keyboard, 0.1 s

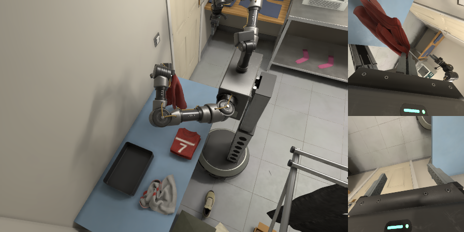R 259 1140 1503, 0 100 0, -41 0 -91, 110. L -76 1049 963, 29 74 61, 4 -65 76, 3. Base. Camera 1573, -5 85 52, 100 6 0

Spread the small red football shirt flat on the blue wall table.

L> d1 f1 w1 i1 e2 j2 x3
